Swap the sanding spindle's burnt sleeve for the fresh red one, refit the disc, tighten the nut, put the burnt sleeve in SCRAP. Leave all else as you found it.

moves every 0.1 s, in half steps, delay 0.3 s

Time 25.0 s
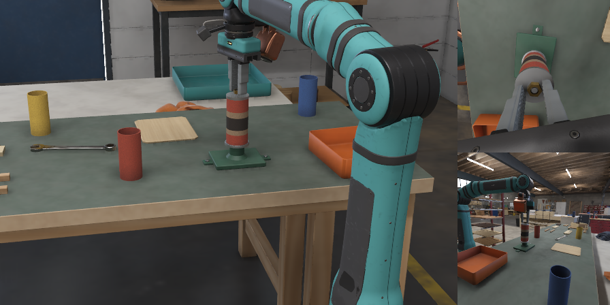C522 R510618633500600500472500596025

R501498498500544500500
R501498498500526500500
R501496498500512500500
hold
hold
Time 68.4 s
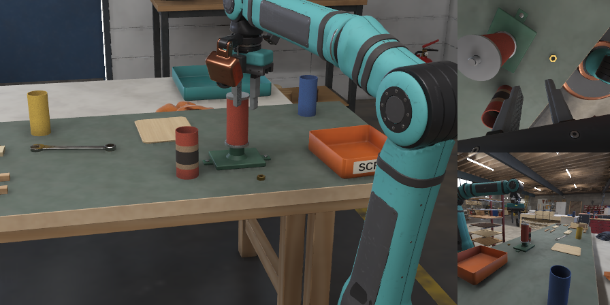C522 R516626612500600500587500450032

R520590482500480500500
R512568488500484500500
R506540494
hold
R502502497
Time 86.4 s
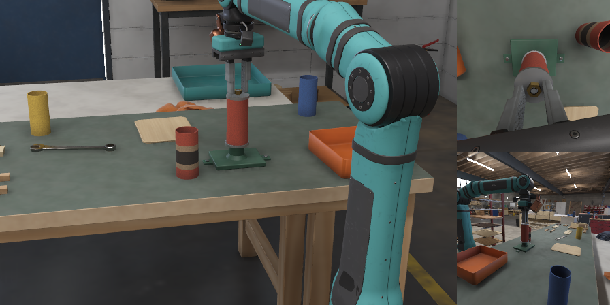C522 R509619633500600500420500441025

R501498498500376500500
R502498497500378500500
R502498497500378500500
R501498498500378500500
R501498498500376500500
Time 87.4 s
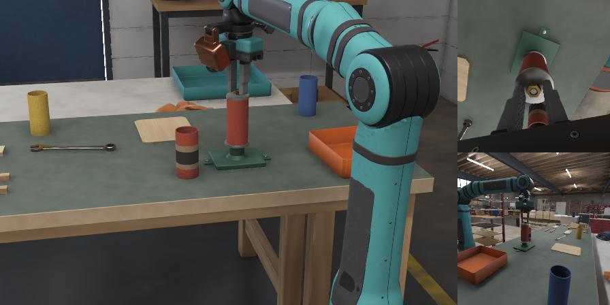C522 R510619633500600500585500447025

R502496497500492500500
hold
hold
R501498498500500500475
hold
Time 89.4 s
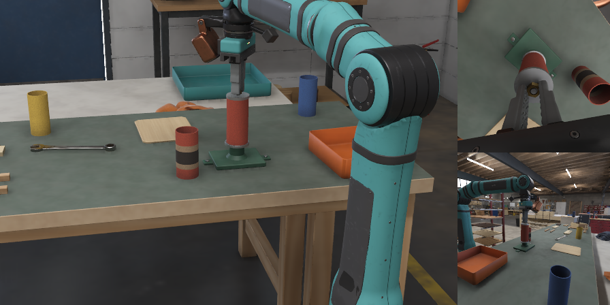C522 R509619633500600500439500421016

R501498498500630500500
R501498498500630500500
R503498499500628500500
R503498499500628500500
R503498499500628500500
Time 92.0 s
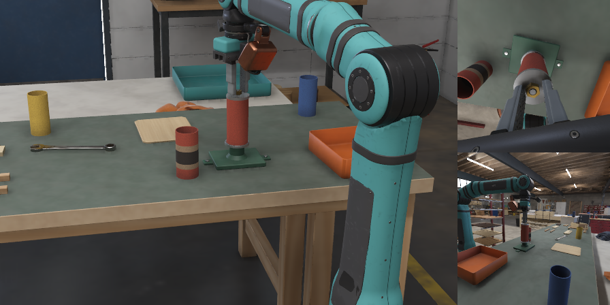C522 R510619633500600500579500562025

R501498498500380500500
R501498498500378500500
R501498498500376500500
R501498498500376500500
R501498498500376500500
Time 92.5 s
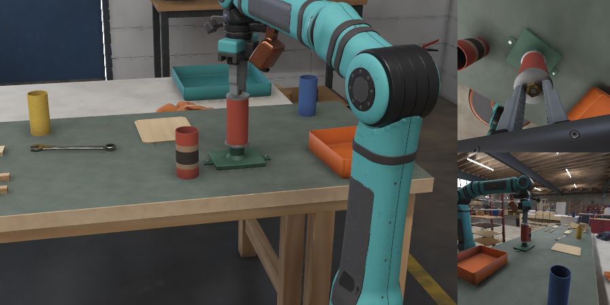C522 R510619633500600500520500598025

R501498498500378500500
R502498497500378500500
R502496497502376501500
R502496497502376501500
R501498498500376500500
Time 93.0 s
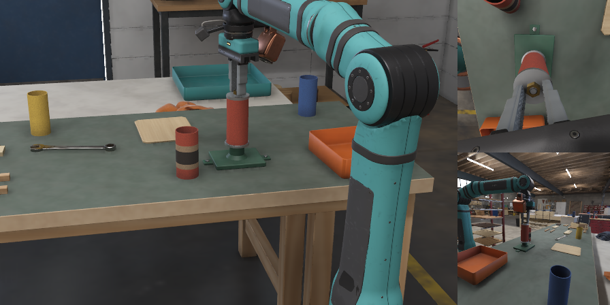C522 R509619633500600500438501579025

R501498498500378500500
R501498498500378500500
R501498498499376502500
R501498498500376500500
R501498498500376500500
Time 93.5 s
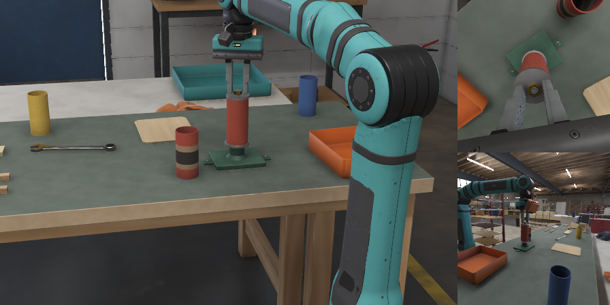C522 R510619633500600500401500484025

R502498497500376500500
R502498497499376502500
R501498498499378502500
R501498498500378500500
R501498498500378500500
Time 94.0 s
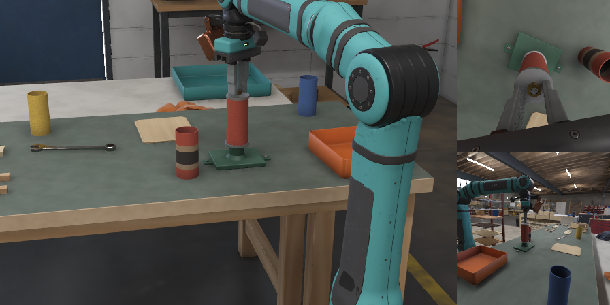C522 R510619633501600500449500414025

R501498498500376500500
R501498498499376502500
R501498498500376500500
R501496498500390500500
R501496498500416500500
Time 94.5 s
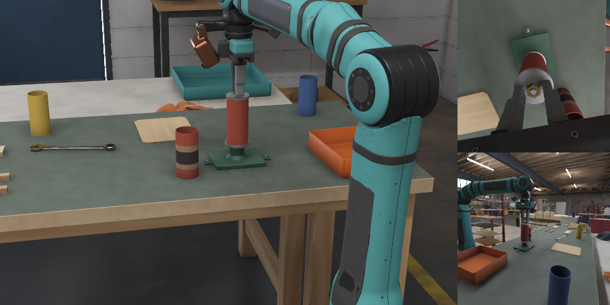C522 R510619633500600500550500414025

R501498498500444500500
R501498498500466500500
R501498498500480500500
hold
hold
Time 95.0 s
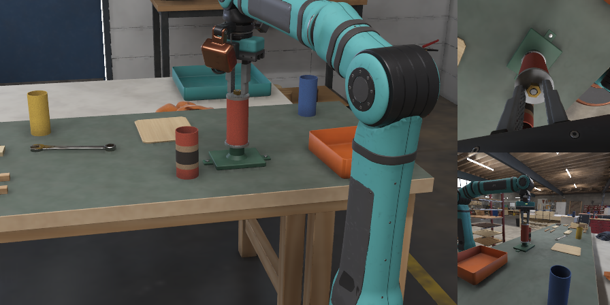C522 R510619633500600500590500457025

hold
R502498497500500500475
hold
hold
hold
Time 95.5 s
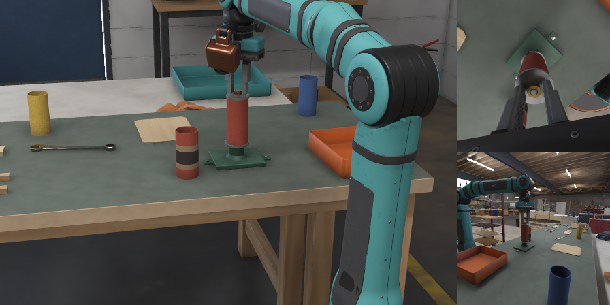C522 R509619633500600500593500463021

R502498497500524500500
R502498497500568500500
R502498497500606500500
R502498497500624500500
R501498498500628500500
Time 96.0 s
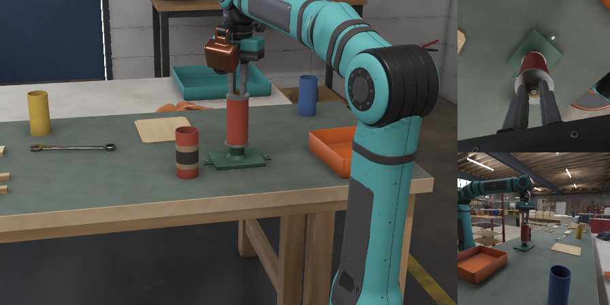C522 R509619633500600500586500449016

R501498498500628500500
R501498498500628500500
R501498498500628500500
R501498498500630500500
R501498498500630500500
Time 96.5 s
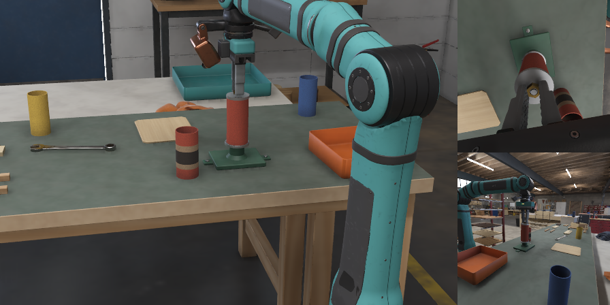C522 R510619633500600500505500400016

R501498498500628500500
R501498498500628500500
R501498498500628500500
R503498499501630498500
R503498499501628498500
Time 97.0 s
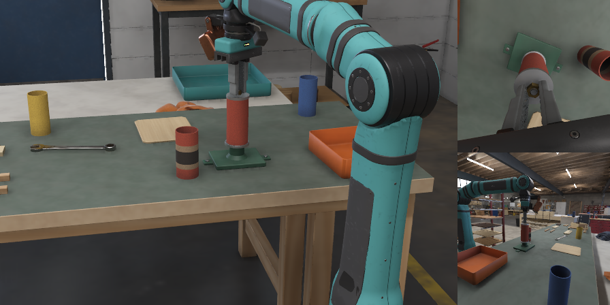C522 R509619633500600500413500451016

R503498499500628500500
R503498499500628500500
R503498499500630500500
R503498499500630500500
R503498499500628500500
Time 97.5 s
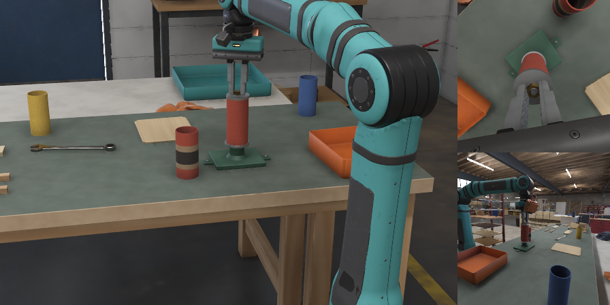C522 R509619633500600500408500538016

R503498499500628500500
R503498499500628500500
R503498499498628499500
R504498498498628499500
R504498498500628500500
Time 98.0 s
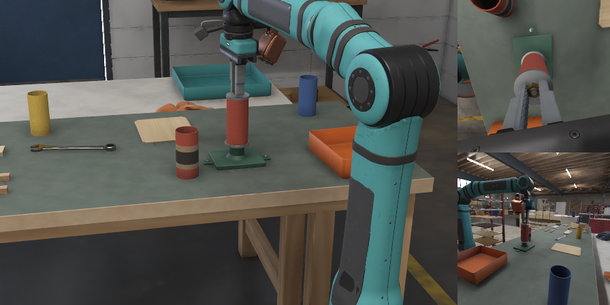C522 R509619633500600500483500599016

R504498498500630500500
R504498498500606500500
R504498498500562500500
hold
hold
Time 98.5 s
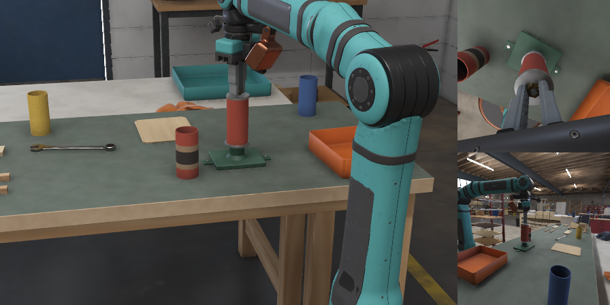C522 R509619633500600500576500565016

hold
R504498498500500500510
R504498498500500500509
hold
hold
R501498498500492500500
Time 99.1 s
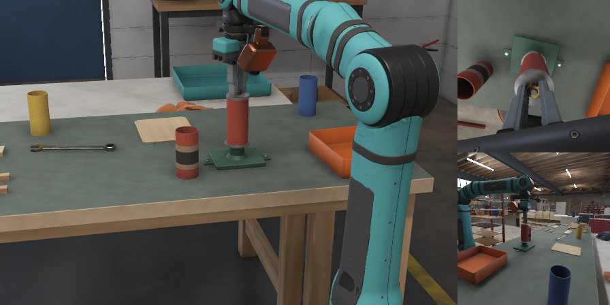C522 R509619633500600500579500561026

R501498498500454500500
R501498498500414500500
R501498498500384500500
R501498498500374500500
R501498498500372500500
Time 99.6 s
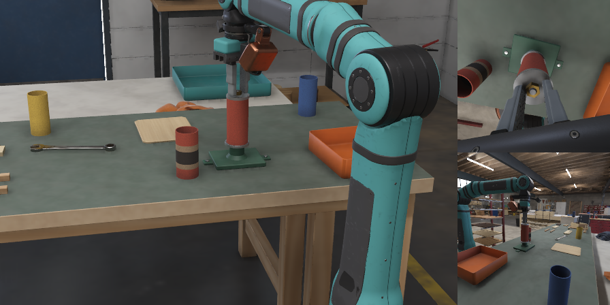C522 R510619633500600500562500578025

R500498496500374500500
R500498496500374500500
R502498497500374500500
R501496498500372500500
R501496498502372501500
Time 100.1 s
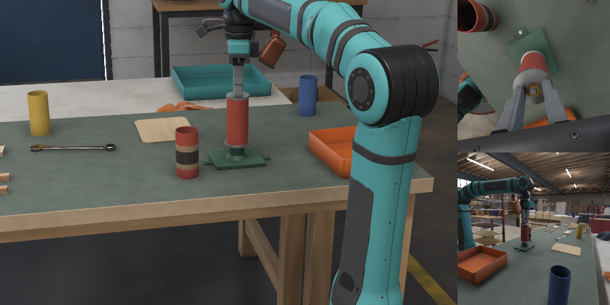C522 R509619633500600500469500595025

R501498498502372501500
R501498498502374501500
R501498498500374500500
R501498498500374500500
R502498497500372500500
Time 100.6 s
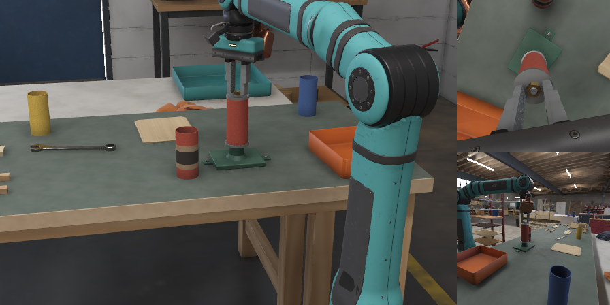C522 R510619633500600500406500535025

R502498497500372500500
R501498498500372500500
R501498498500374500500
R501498498500374500500
R501496498499378502500
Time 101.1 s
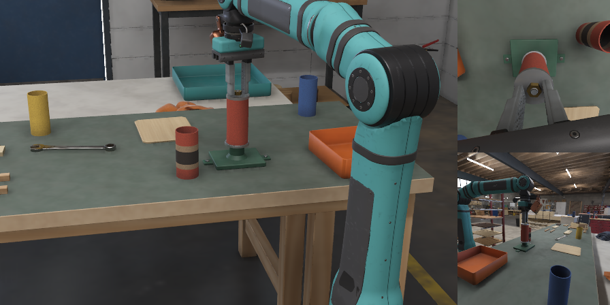C522 R510619633500600500420500440025

R501496498499400502500
R503498499500428500500
R501498498500456500500
R501498498500472500500
hold
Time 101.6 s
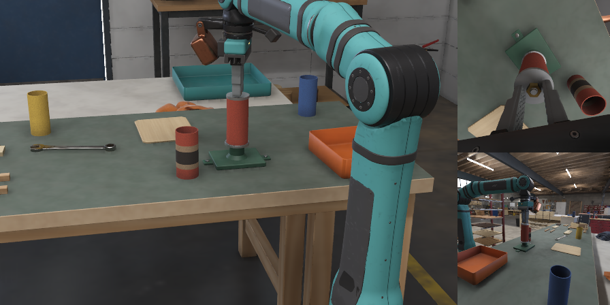C522 R510619633500600500501500400025

hold
hold
R502498497500500500475
hold
hold
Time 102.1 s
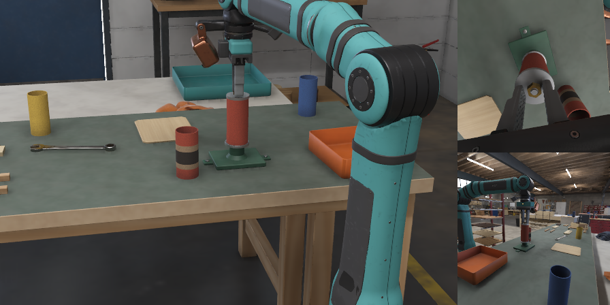C522 R510619633500600500514500401025

hold
R501498498500508500500
R501498498500544500500
R501498498500586500500
R501498498500616500500
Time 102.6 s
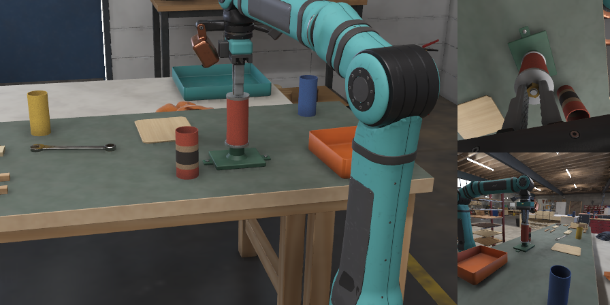C522 R510619633500600500513500401016

R501498498500626500500
R501498498500628500500
R501498498500628500500
R501498498500628500500
R503498499500628500500
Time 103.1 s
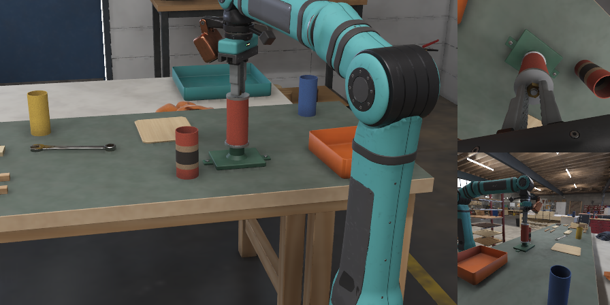C522 R510619633500600500436500423016

R503498499500628500500
R503498499500628500500
R503498499500628500500
R503498499500628500500
R503498499500626500500
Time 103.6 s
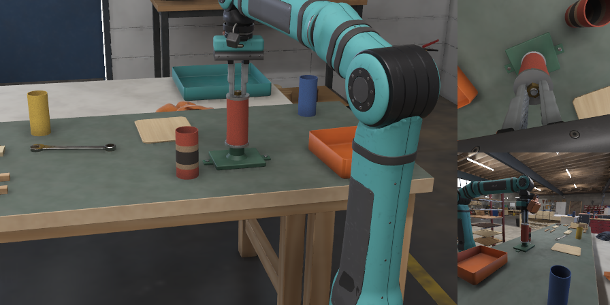C522 R509619633500600500402500522016

R503498499500626500500
R503498499498628499500
R503498499498628499500
R503498499500628500500
R504498498500620500500
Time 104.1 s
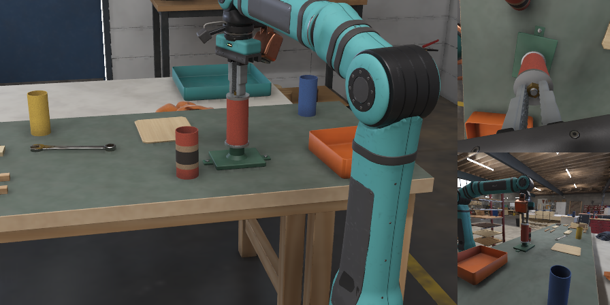C522 R509619633500600500466500594016

R504498498500584500500
hold
hold
hold
hold
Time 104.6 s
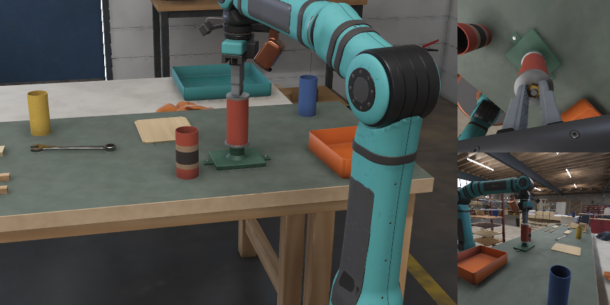C522 R509619633500600500530500595016

R504498498498502499511
hold
hold
hold
R498486499
R493464500
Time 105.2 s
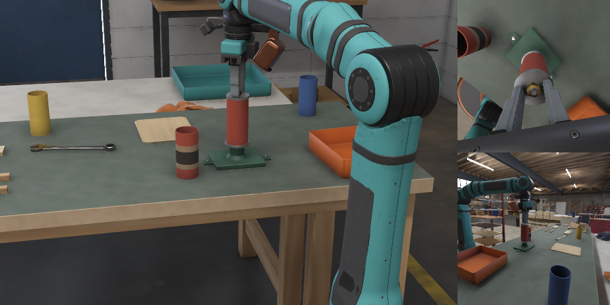C522 R510619633500600500531500595027

R469456504502496501539
R436464512502494501500
R401486519500490500500
R382504524500490500500
R373516523500490500500
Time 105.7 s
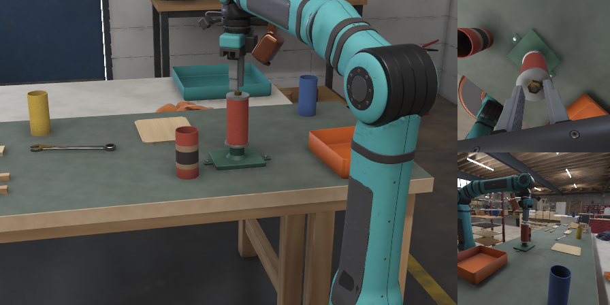C522 R506614633500600500530500595040

R374520521500490500500
R374522521499490502500
R374524521501490503500
R374524521501490503500
R374524518502488501500
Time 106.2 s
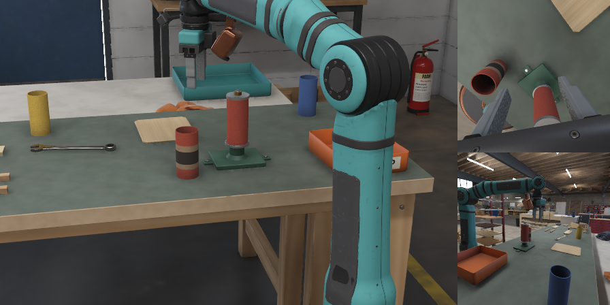C522 R480616639501600500523500597066

R375522519500488500500
R375524519499488502500
R375526519499490502500
R376530518499490502500
R377536516501490503500
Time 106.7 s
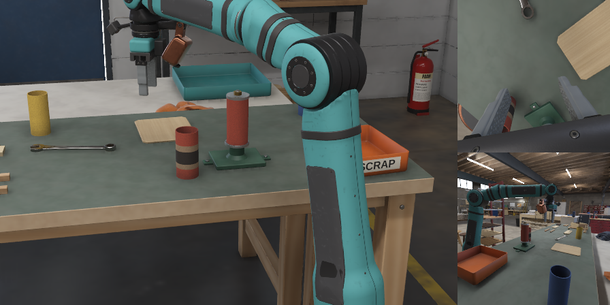C522 R448622644501600500514500599066

R380544515501490503500
R387554515502490501500
R395568515500490500500
R415574511500490500500
R445572506499492502500
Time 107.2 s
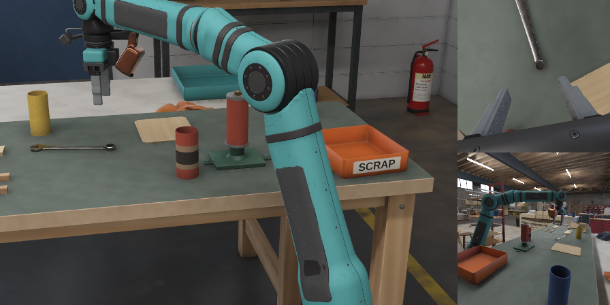C522 R422631648500600500506500600066

R473552502501494503500
R491526499
hold
hold
hold
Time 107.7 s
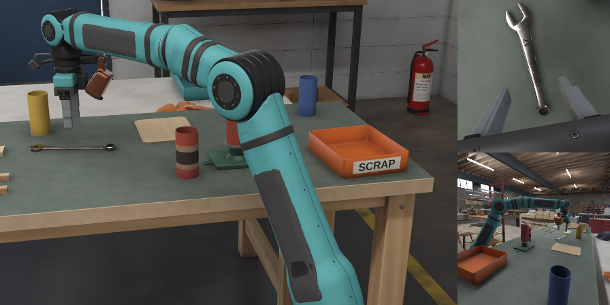C522 R407646650500600500500500600066

R501516498500500500468
R501536498
R501554498
R501560498
R501554498
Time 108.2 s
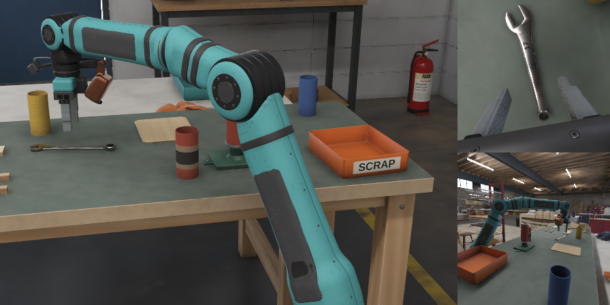C522 R407649650500600500500500600034

R501544498
R501526498
hold
hold
hold
